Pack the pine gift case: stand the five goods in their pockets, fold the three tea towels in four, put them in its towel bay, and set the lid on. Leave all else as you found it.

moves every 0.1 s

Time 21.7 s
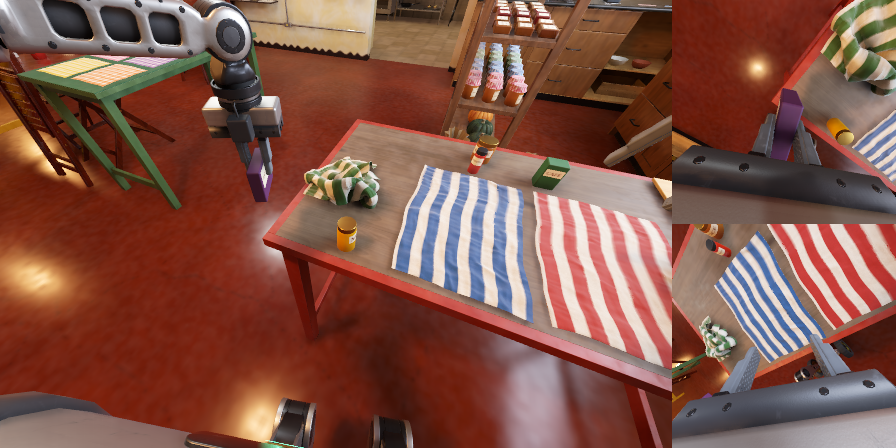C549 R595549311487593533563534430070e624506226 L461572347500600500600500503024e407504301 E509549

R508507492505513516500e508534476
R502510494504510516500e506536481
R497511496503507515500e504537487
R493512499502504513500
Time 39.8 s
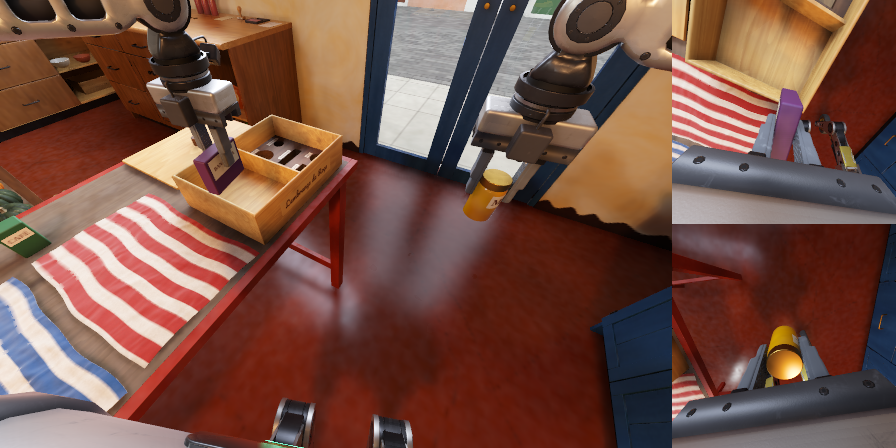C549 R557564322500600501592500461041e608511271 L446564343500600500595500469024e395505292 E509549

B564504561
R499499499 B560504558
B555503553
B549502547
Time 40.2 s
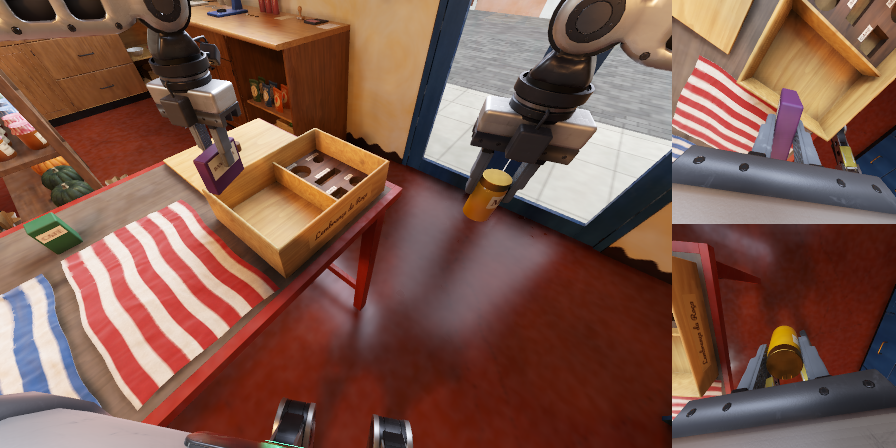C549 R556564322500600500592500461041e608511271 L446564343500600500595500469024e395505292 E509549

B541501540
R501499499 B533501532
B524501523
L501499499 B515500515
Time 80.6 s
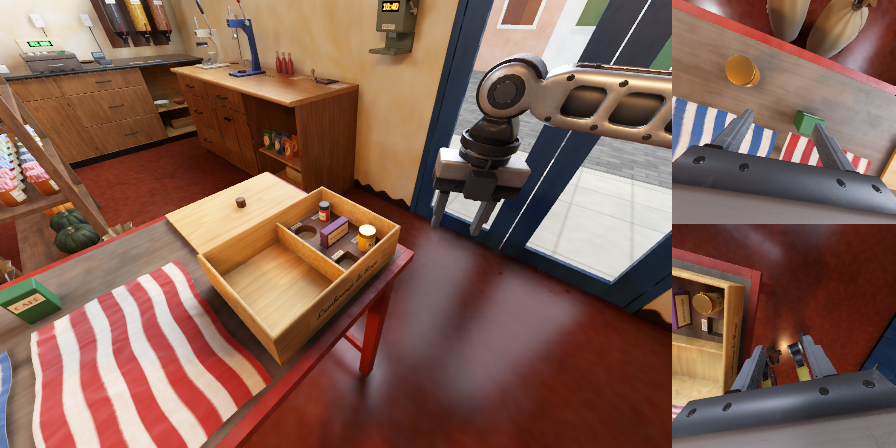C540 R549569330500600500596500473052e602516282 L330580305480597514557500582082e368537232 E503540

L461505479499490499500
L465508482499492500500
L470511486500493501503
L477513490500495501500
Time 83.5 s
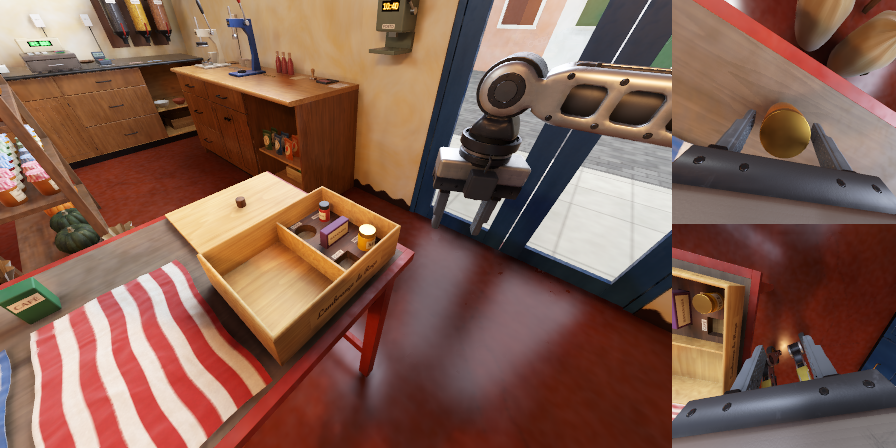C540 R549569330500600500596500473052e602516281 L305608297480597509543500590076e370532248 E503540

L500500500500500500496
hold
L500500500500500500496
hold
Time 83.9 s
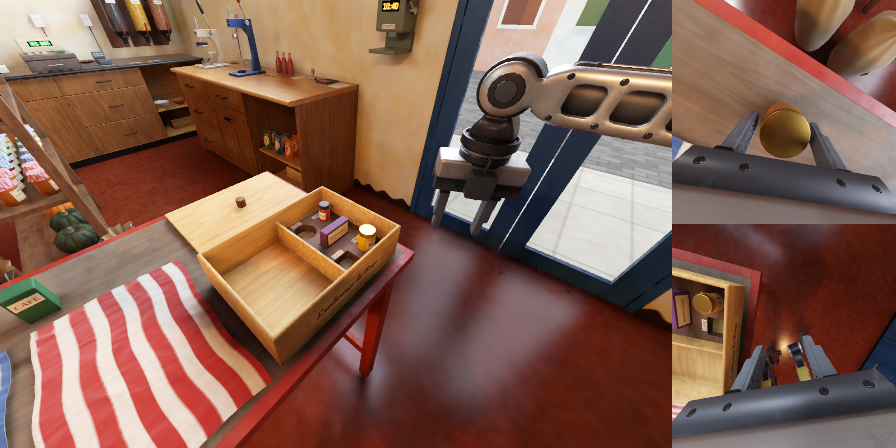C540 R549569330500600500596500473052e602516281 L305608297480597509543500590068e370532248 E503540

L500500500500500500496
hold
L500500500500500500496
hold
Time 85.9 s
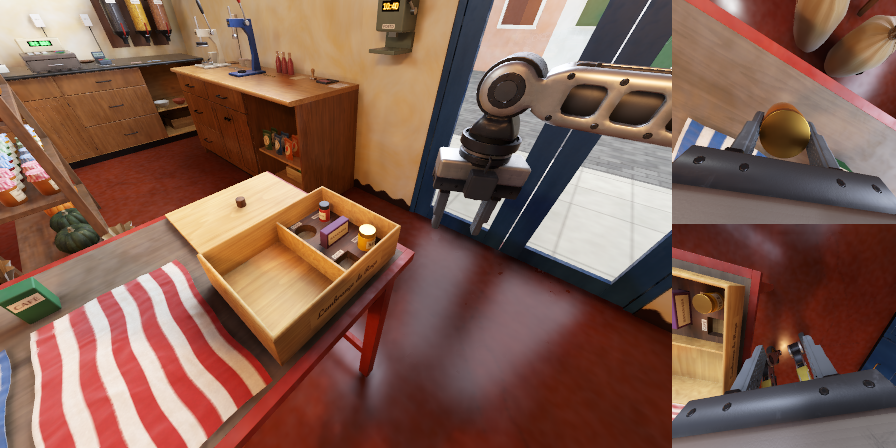C540 R549569330500600500596500473052e602516281 L308594297480597510544500590055e368532239 E503540

L521480510500504500500
L527483515500506500500
L533486519500507500500
L538490522500508500500
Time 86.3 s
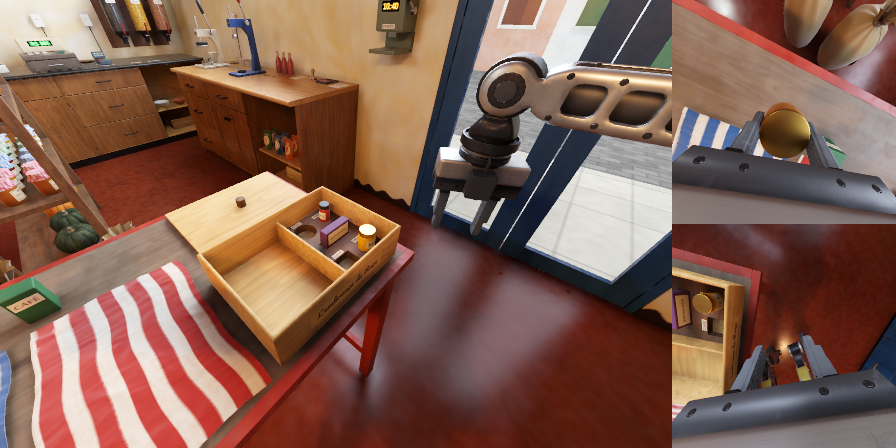C540 R549569329500600500596500473052e602516281 L320586303480597511551501586055e368533235 E503540

L541492524500509499500
L542492525500510499500
L542492525501510500500
L542492525500509500500
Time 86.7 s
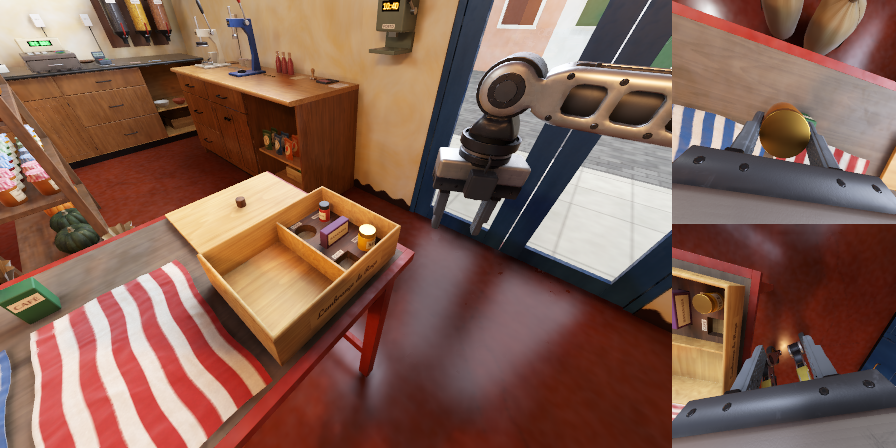C540 R549569329500600500596500473052e602516281 L338583314482597514563500578055e368532237 E503540

L542492525500509499500
L542492525500509499500
L542492525500509500500
L542491525500510500500
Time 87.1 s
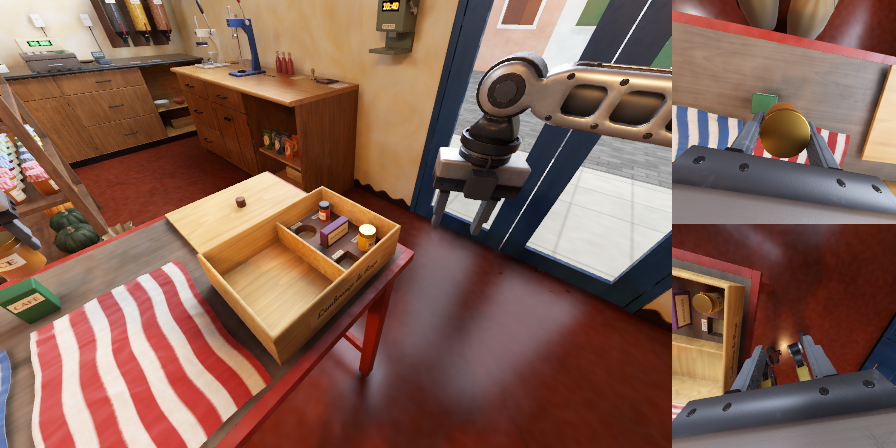C540 R549569330500600500596500473052e602516281 L356579325484597516573500568055e369529244 E503540

L542492525500510500500
L542492525500509500500
L542492524500509500500
L542492523500509499500
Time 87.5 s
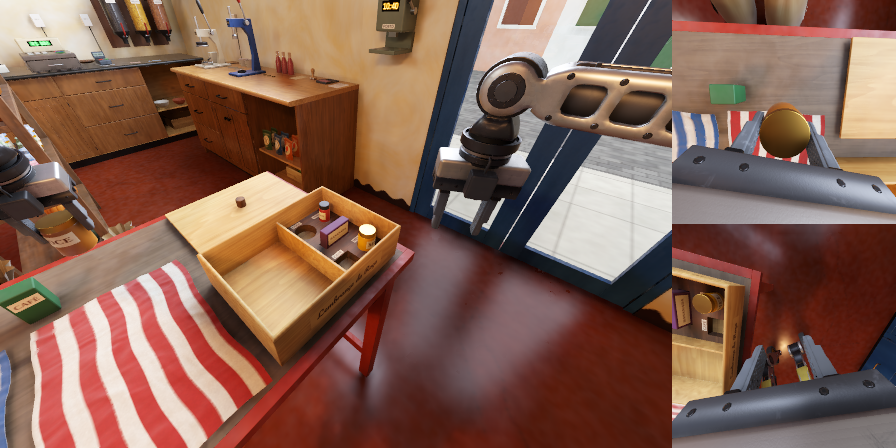C540 R549569329500600500596500473052e602516281 L374576336487597518582501557055e371526255 E503540

L543493523501509499500e510489525
L544495521501509500500
L545496519500508500500
L545498518500508500500
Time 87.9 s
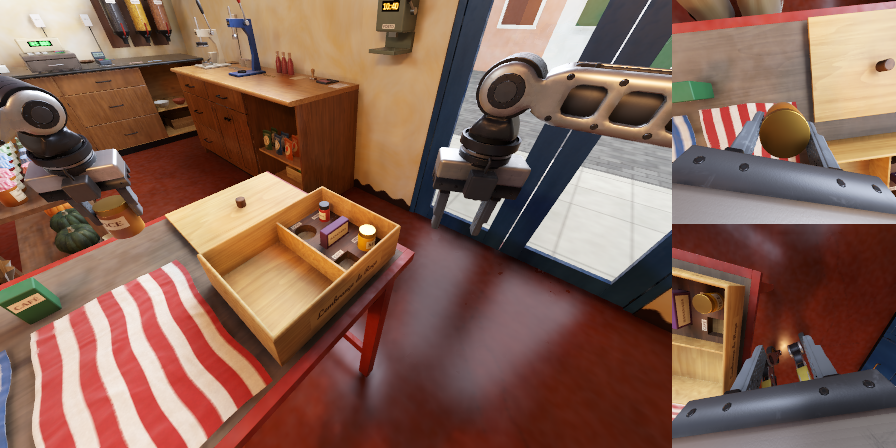C540 R549569330500600500596500473052e602516281 L394574345490597520589500546055e376522266 E503540

L545498517500508500500
L546498515500508500500
L547499514500508500500e519492525
L547500514501508500500
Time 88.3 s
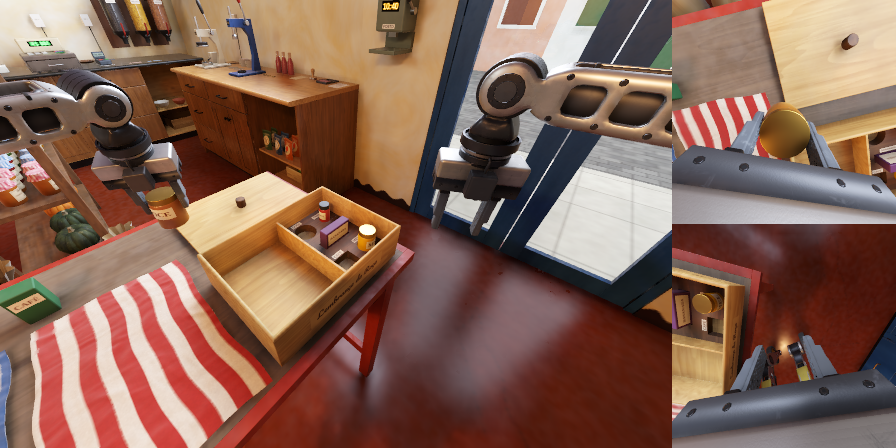C540 R549569329500600500596500473052e602516281 L414574352492598521594501535055e384520278 E503540

L547500514501507500500
L547500514500508500500
L547500515500508500500
L547500515500508500500e530496524
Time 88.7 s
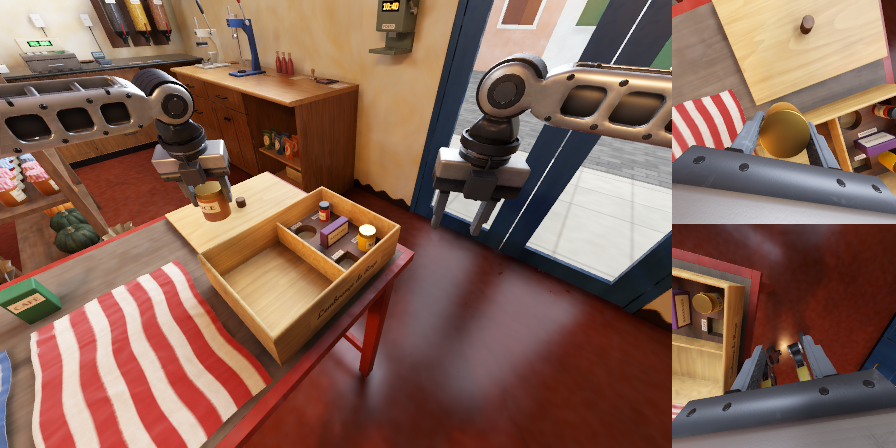C540 R549569329500600500596500473052e602516281 L435575359494597522597501523055e395519289 E503540

L547500514500508500500e532496523
L546499514501508500500e533497521
L546500514501507500500
L545501513500507500500
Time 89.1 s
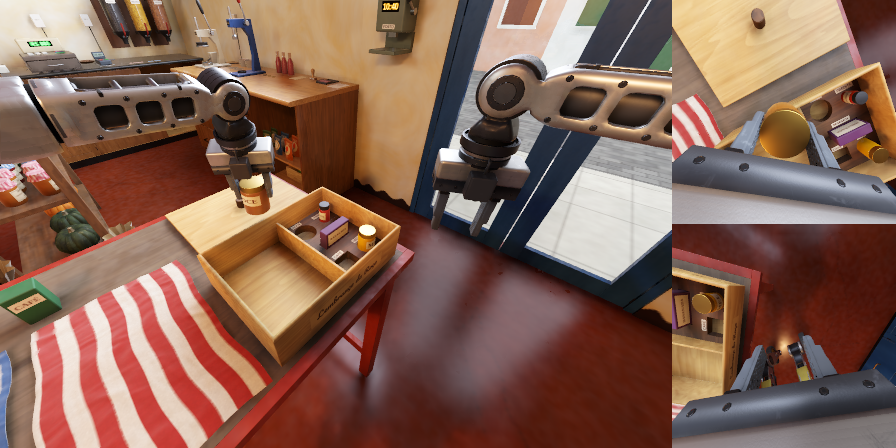C540 R549569329500600500596500473052e602516281 L455575365496597523599501512055e410518298 E503540

L544502513500507500500
L538506511501506500500
L532509509501505500500
R500500500 L524514507500504500500
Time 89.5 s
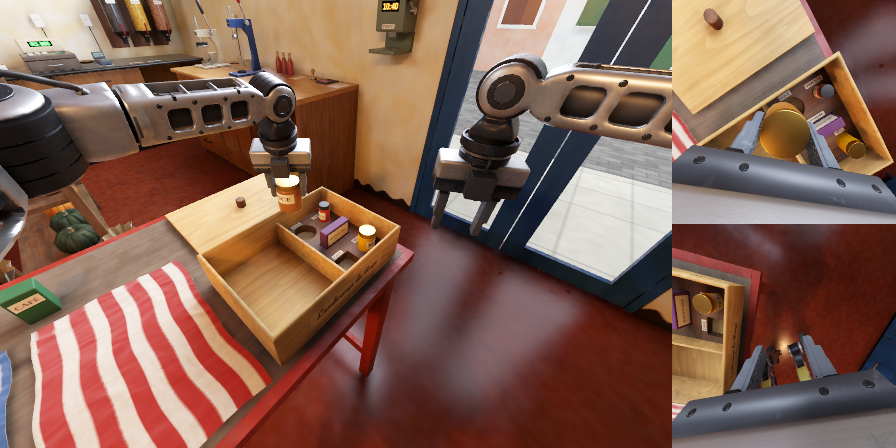C540 R549569329500600500596500473052e602516281 L470577370498597523600501504055e424521304 E503540

L517517506500503500500
L510520503500502500500
L504521501e504508501
L501522500e503507501
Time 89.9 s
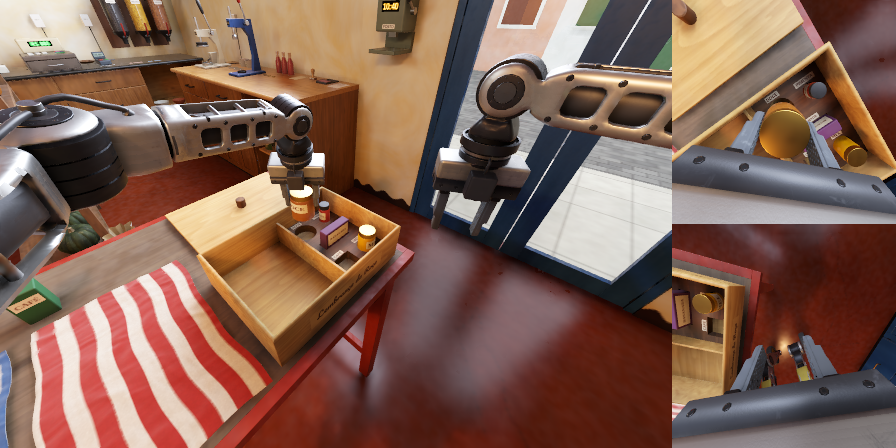C540 R549570330500600500596500473052e602516281 L477587372499597522600501499055e430526306 E503540

L500521500
L500519500
L500516500
L500512500
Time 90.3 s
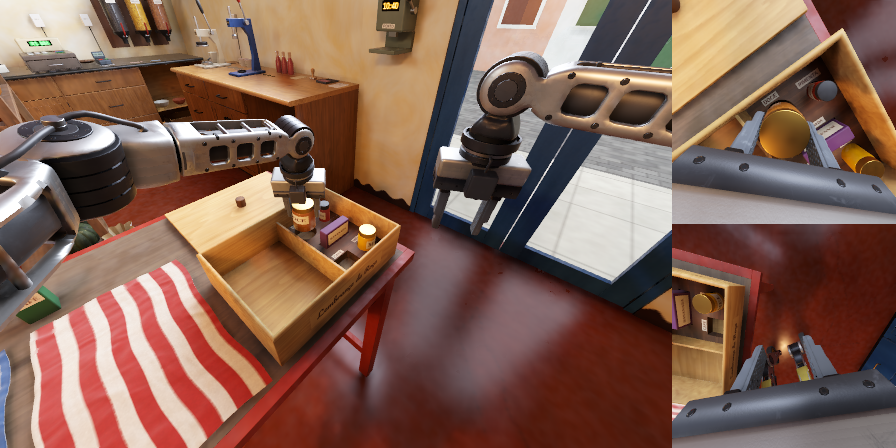C540 R549569330500600500596500473052e602516281 L477595372499597523600501499055e431529306 E503540

L500510500
L500506500
L500503500
L500501499
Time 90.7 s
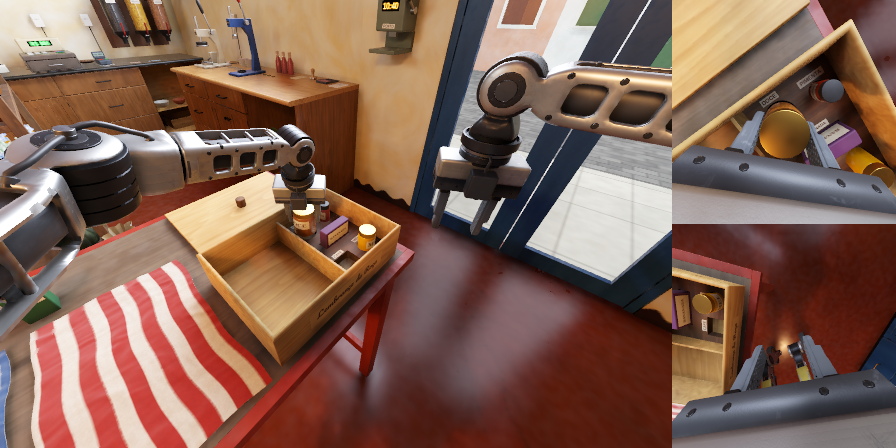C540 R549569330500600500596500473052e602516281 L477598372499597523600501500055e431531306 E503540

hold
hold
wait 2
L499500500
L499502500
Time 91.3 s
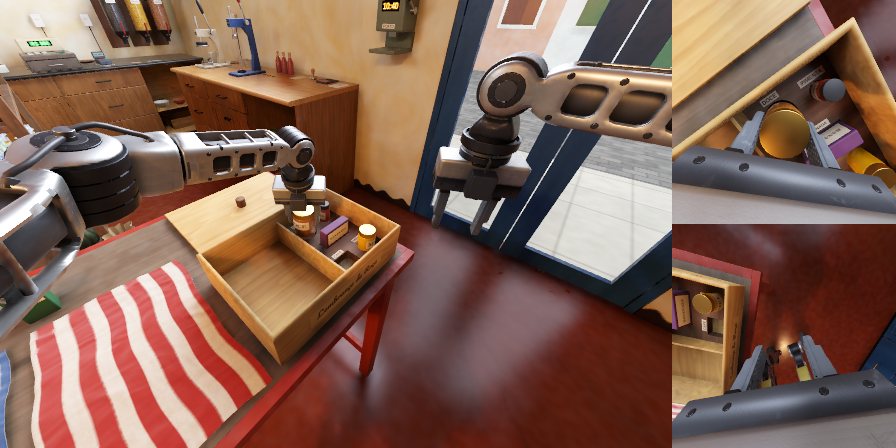C540 R549569330500600500596500473052e602516281 L477599372499597523600501500055e431531306 E503540

L500503500
L500504500
L500505500
L500506500
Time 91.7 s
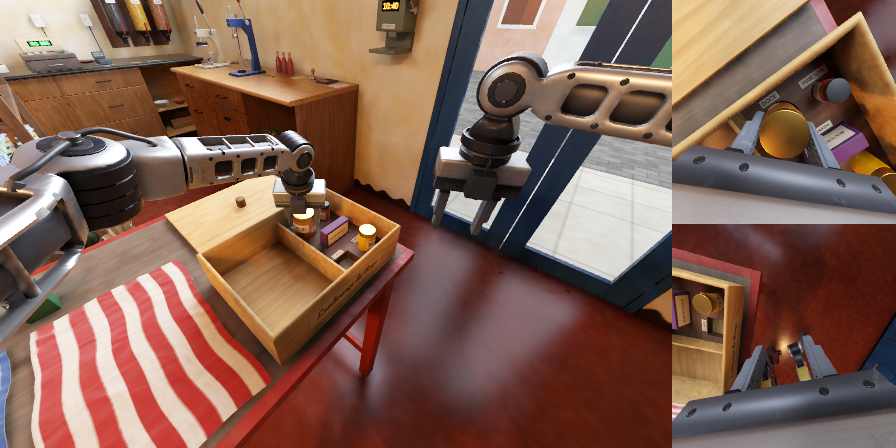C540 R549569330500600500596500473052e602516281 L477601372499597522600501500055e431532306 E503540

L500507500
L500507499
L500507499
L500506500
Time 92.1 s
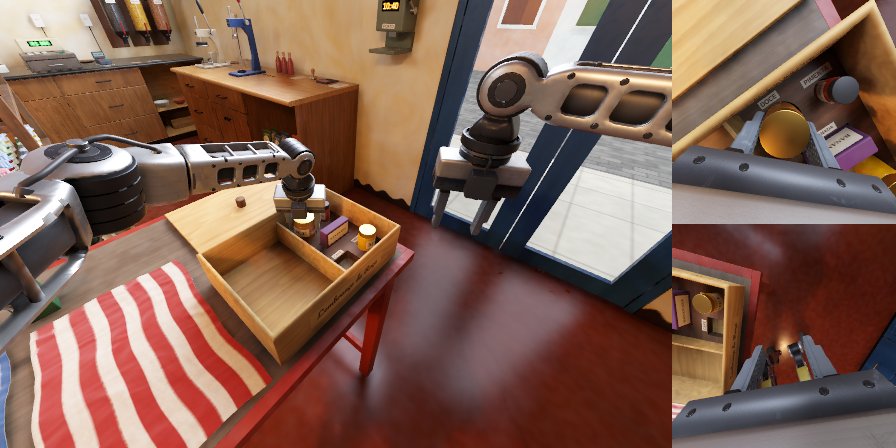C540 R549569330500600500596500473052e602516281 L477605372499597523600501500055e431534306 E503540

L500505500
L501503500
L500501500
L500501500
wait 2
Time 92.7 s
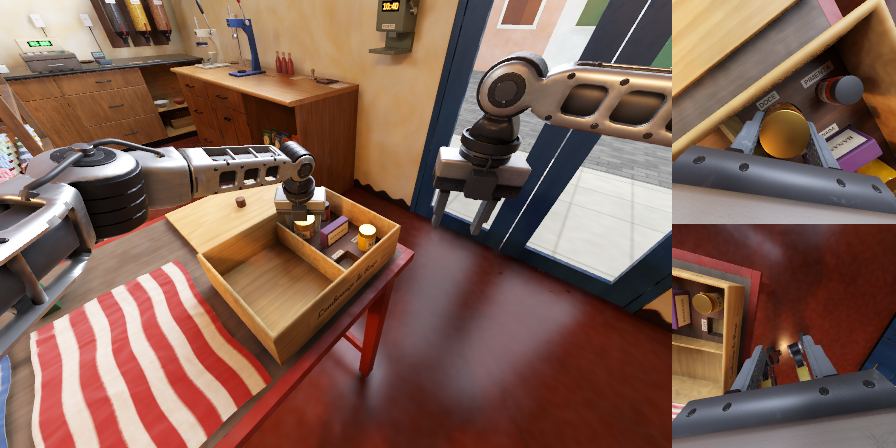C540 R549569330500600500596500473052e602516282 L477606372499597523600501500055e432535306 E503540

L500501500500500500510
hold
hold
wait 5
L500499500
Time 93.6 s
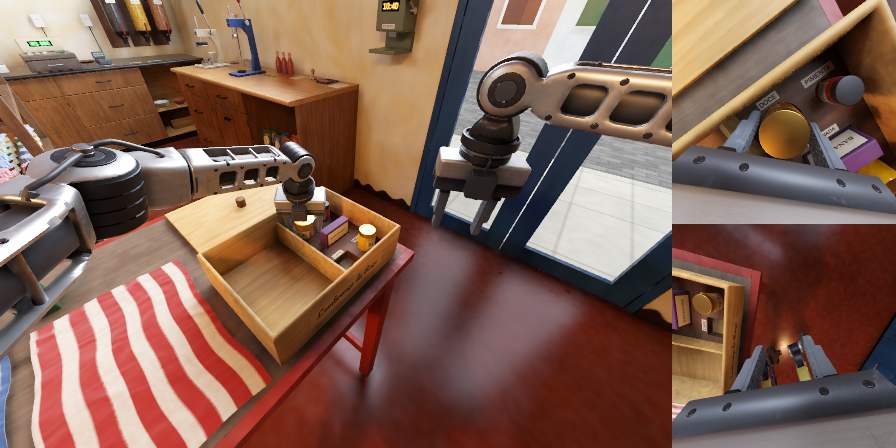C540 R549569330500600500596500473052e602516281 L477606372499597523600501500065e432535306 E503540

L500496499
L500492499
L500488499
L500483499
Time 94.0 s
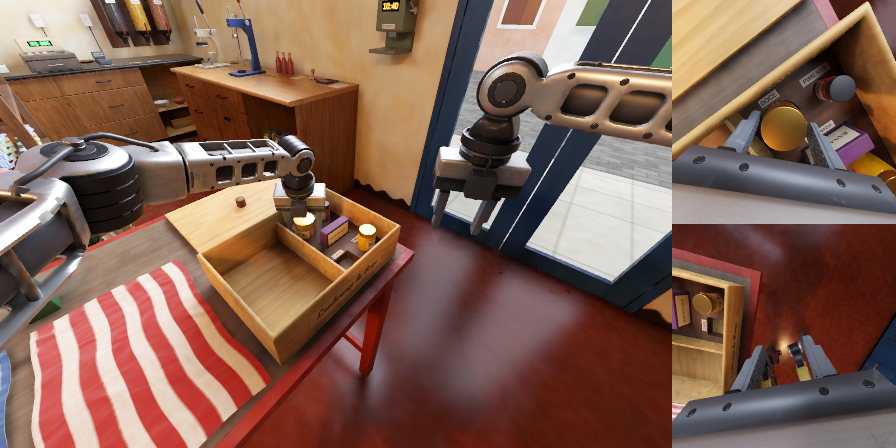C540 R549569330500600500596500473052e602516281 L477602371499597523600501499065e431534306 E503540

L500479498e496485500
L499475497
L498472497
L495474496500501500500
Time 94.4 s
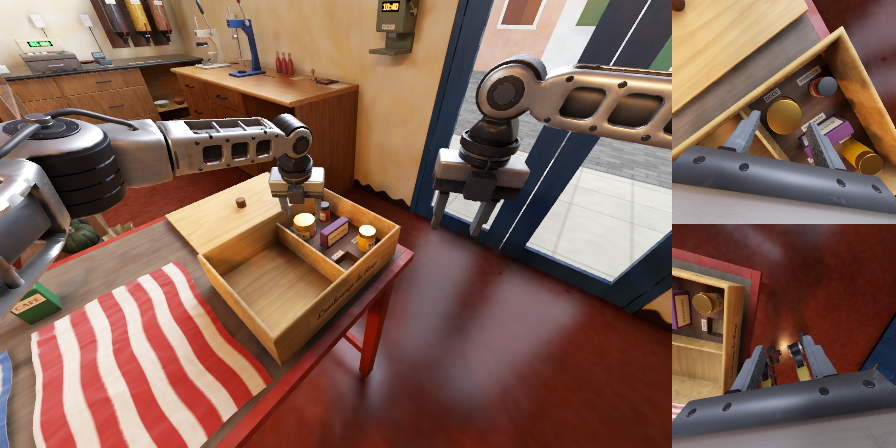C540 R549570330500600500596500473052e602516281 L477592370499597523600501499065e428528306 E503540

L489477494500502501500
L482481491499504501500
L475485489498505500500
L468490487498505500500
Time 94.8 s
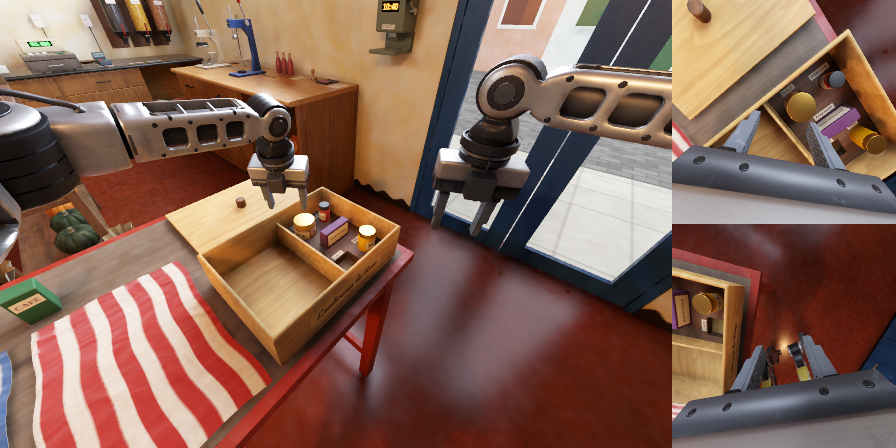C540 R549570330500600500596500473052e602516281 L468584366500598521600502493065e419524303 E503540

L462493485498506501500e465492485
L458496484497507501500
L456498483497507501500
L454499483497508501500
